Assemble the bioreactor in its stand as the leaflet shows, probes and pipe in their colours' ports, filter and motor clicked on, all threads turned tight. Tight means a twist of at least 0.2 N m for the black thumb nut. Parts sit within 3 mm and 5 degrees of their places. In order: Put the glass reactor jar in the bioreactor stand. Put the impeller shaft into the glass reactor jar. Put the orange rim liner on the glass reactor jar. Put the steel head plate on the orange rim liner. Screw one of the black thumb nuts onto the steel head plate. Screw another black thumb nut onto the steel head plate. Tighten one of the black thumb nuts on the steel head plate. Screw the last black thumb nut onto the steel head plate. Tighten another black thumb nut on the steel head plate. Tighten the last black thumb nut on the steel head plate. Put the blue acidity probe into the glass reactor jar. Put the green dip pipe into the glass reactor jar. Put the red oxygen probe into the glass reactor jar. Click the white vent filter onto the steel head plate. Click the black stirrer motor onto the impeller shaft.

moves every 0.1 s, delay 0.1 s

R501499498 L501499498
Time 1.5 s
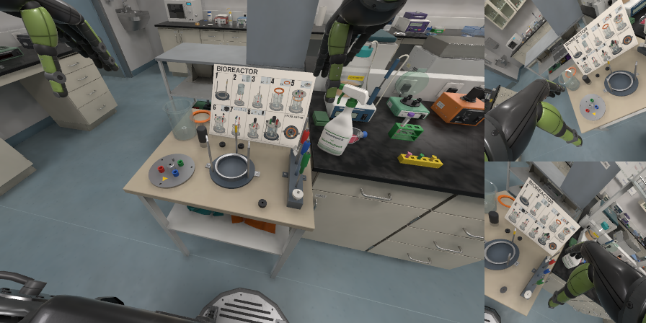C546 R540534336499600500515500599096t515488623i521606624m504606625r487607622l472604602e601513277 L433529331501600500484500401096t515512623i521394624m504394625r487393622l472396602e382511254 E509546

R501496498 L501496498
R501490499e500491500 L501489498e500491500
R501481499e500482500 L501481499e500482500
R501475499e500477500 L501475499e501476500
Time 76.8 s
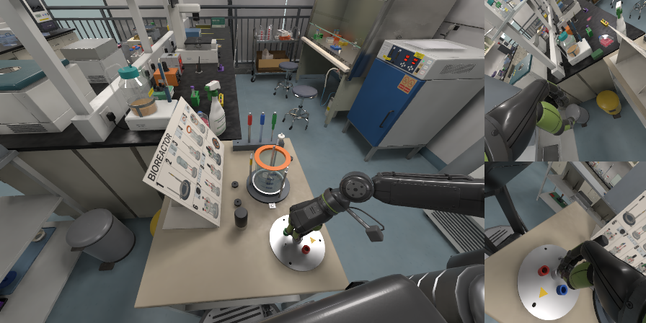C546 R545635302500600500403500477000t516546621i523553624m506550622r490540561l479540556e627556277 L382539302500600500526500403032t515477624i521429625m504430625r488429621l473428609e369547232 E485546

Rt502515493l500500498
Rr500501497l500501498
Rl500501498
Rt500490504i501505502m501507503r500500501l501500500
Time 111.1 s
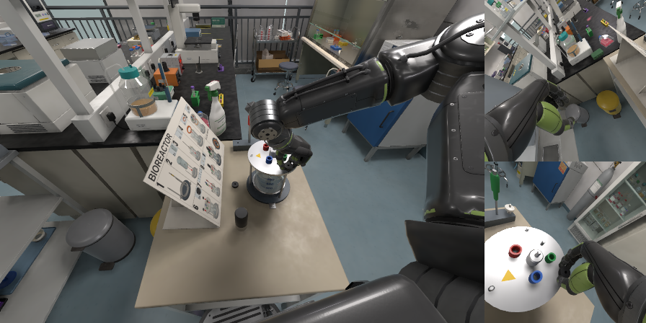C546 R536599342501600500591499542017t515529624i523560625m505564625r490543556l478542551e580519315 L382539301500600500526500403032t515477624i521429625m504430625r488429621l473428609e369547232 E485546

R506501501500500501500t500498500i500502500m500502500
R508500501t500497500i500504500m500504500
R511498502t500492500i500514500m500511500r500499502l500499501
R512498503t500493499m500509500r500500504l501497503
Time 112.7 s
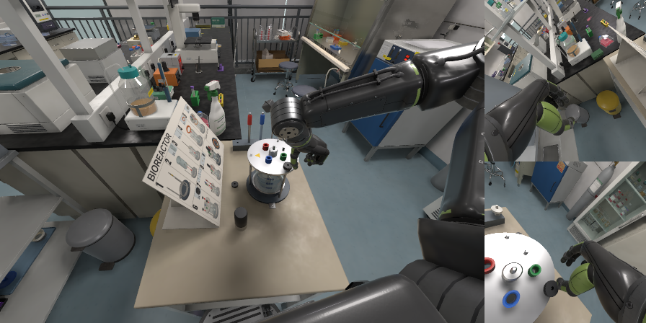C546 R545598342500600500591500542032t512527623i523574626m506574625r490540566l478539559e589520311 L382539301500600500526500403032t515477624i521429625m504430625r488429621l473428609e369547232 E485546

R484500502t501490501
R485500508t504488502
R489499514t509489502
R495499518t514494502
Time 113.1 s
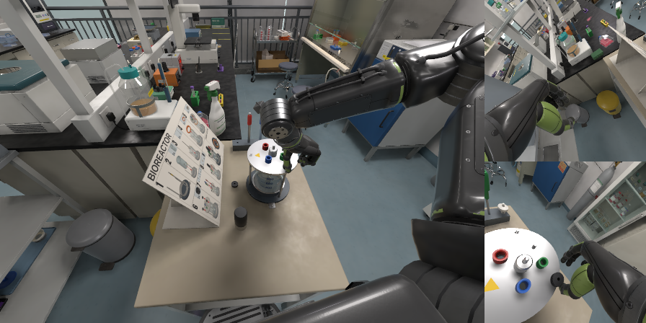C546 R540598344500600500590500543047t506512624i523574626m506574625r490540566l478539559e584520314 L382539302500600500526500403032t515477624i521429625m504430625r488429621l473428609e369547233 E485546

R505499517t514502501
R513500512t509506500
R517499504t501506499
R516498496t497506499
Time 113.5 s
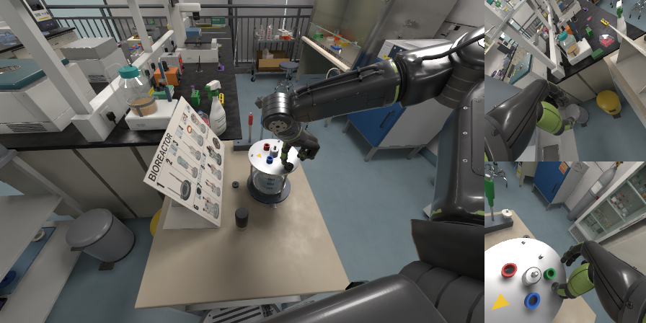C546 R544599348500600500591500542044t520515625i523574626m506574625r490540566l478539559e587521312 L383539301500600500525500403032t515477624i521429625m504430625r488429621l473428609e369547232 E485546

R512499490t495504500e510498494
R508500486t495502500
R502500484t495499500
R495500484t494497500
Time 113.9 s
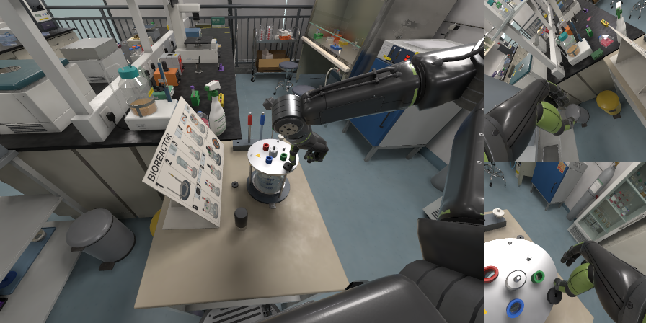C546 R547598344500600501591500542035t518524624i523574626m506574625r490540566l478539559e590521310 L382539301500600500526500403032t515477624i521429625m504430625r488429621l473428609e369547232 E485546

R489500488t494494501
R484500493t496491501
R483500500t500489502
R484500508t504488502
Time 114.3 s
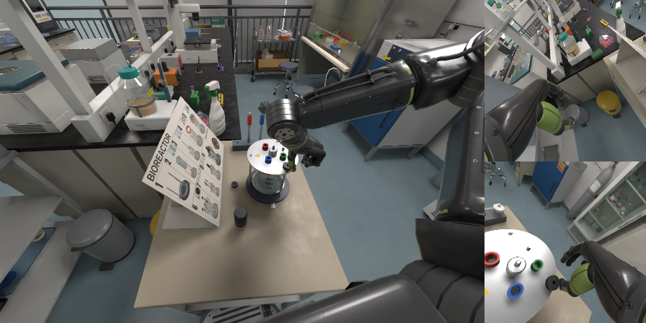C546 R542598342500600500591500542037t508522624i523574626m506574625r490540566l478539559e586520313 L382539301500600500526500403032t515477624i521429625m504430625r488429621l473428609e369547232 E485546

R490500513t506491501
R497500517t510496501
R506500515t510502500
R512500511t507507500
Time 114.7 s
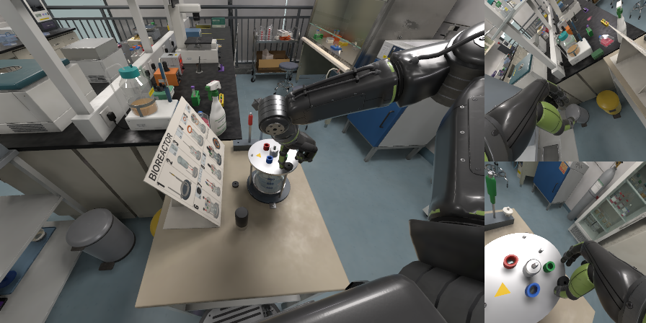C546 R541599347500600500591500542048t516511625i523574626m506574625r490540566l478539559e585521314 L383539302500600500526500403032t515477624i521429625m504430625r488429621l473428609e370547232 E485546

R516499503t503507499e510499495
R516499496t500506500
R512499490t497504500
R508500486t495503500
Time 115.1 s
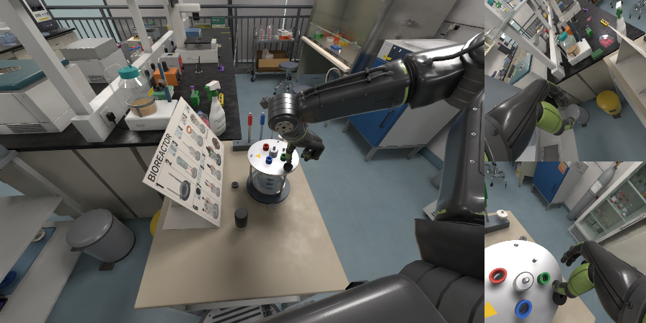C546 R546599347500600500591500542039t520520624i523574626m506574625r490540566l478539559e589521311 L382539301500600500526500403032t515477624i521429625m504430625r488429621l473428609e369547231 E485546

R502500484t494500500
R496500484t493497500
R489500488t494494500
R484500493t496492500
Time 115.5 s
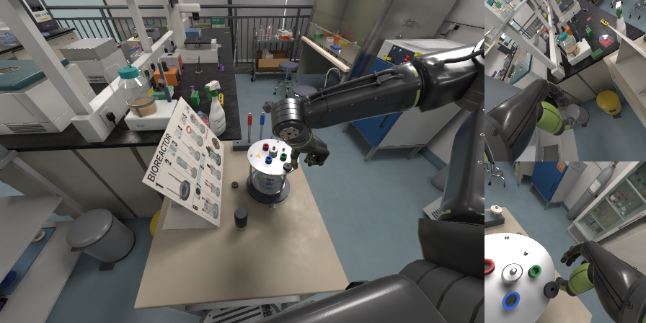C546 R545599342500600500591500542032t513527623i523574626m506574625r490540566l478539559e589521311 L382539301500600500526500403032t515477624i521429625m504430625r488429621l473428609e369547232 E485546

R483500501t499489501
R484500507t503489501
R490500507t506492501
R496499504t510496501
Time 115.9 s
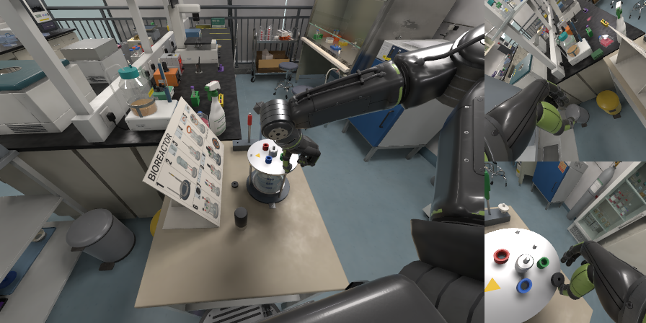C546 R540599343500600500591500542045t508514624i523574626m506574625r490540566l478539559e584520314 L382539302500600500526500403032t515477624i521429625m504430625r488429621l473428609e369547232 E485546

Rt510500501
R501499500t508504501
R501499501t505506501
R501499506t503508500
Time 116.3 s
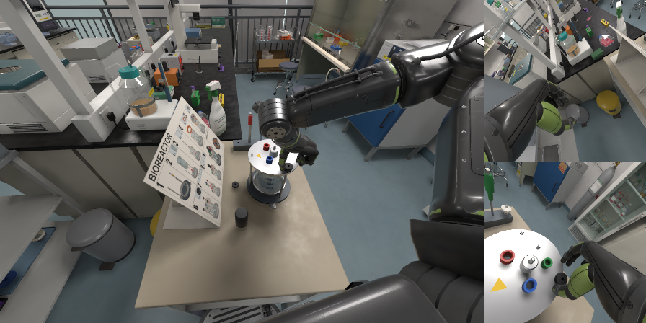C546 R540599343500600500591500542047t517512625i523574626m506574625r490540566l478539559e584520314 L383539301500600500526500403032t515477624i521429625m504430625r488429621l473428609e369547232 E485546

R503499512t501509500
R507500514t501510499
R512501510t499509499e506500497
R515500503t498505499
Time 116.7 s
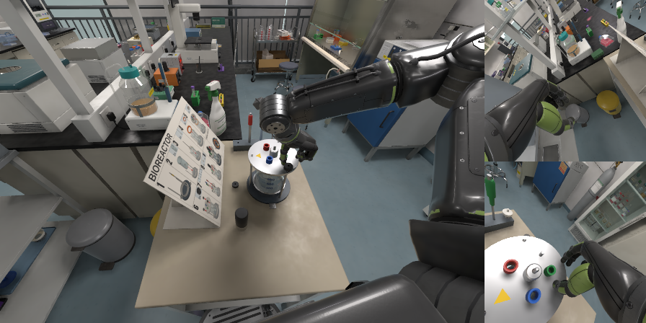C546 R542599348500600500591500542038t518521624i523574626m506574625r490540566l478539559e585521313 L383539301500600500526500403032t515477624i521429625m504430625r488429621l473428609e370547232 E485546

R516498497t497499500
R513499490
R508499486t498497500
R501500485t498497500
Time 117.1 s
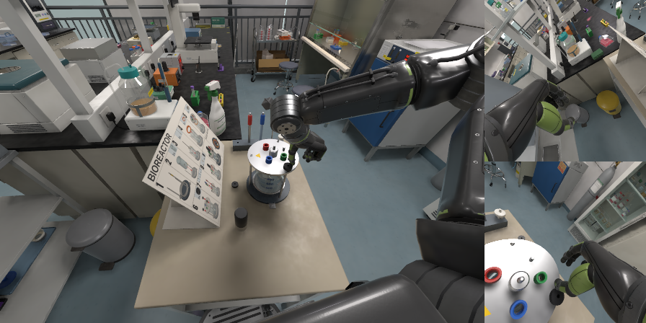C546 R547599345500600500591500542036t517523624i523574626m506574625r490540566l478539559e590521311 L382539301500600500526500403032t515477624i521429625m504430625r488429621l473428609e369547232 E485546

R495500485t497495500
R489500488t497493501
R484500493t498490501
R482500501t501488502
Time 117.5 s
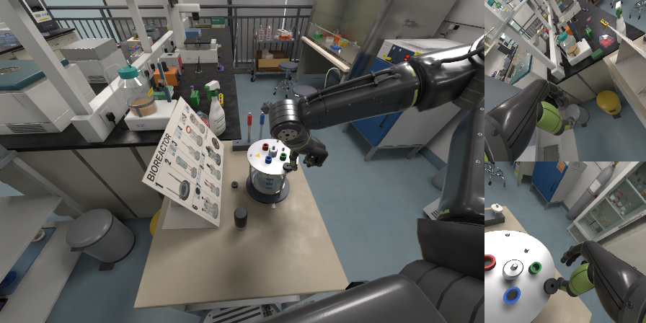C546 R544599341500600500591500542034t511525623i523574626m506574625r490540566l478539559e587520312 L382539301500600500526500403032t515477624i521429625m504430625r488429621l473428609e369547232 E485546

R484499508t504488501
R489499515t508491501
R497499518t511498501e495498502
R506500516t510504501
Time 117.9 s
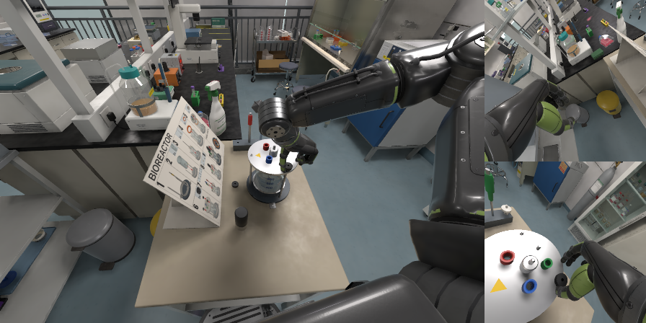C546 R540599346500600500591500542049t514510625i523574626m506574625r490540566l478539559e584520314 L382539302500600500526500403032t515477624i521429625m504430625r488429621l473428609e370547232 E485546

R513500510t506507500
R516499502t500506500
R516498496t497505500
R512499490
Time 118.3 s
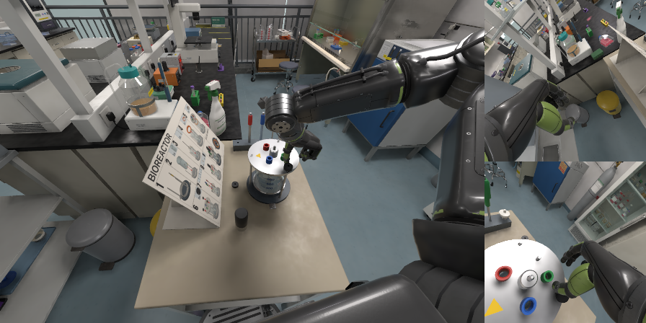C546 R545599348500600500591500542041t520518625i523574626m506574625r490540566l478539559e588521312 L383539301500600500526500403032t515477624i521429625m504430625r488429621l473428609e369547231 E485546

R508500486t495502499
R502500484t494500499
R495500484t493497500
R489500487t494494500
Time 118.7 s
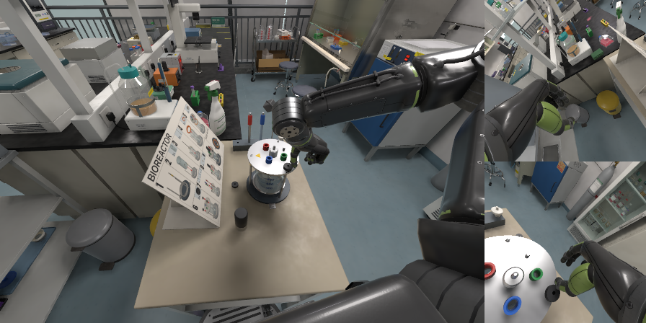C546 R546599343500600500591500542033t515526623i523574626m506574625r490540566l478539559e590521310 L382539301500600500526500403032t515477624i521429625m504430625r488429621l473428609e369547232 E485546

R484500493t497492501
R483500501t500490501
R485500508t503490501
R490500514t507492501e489498505
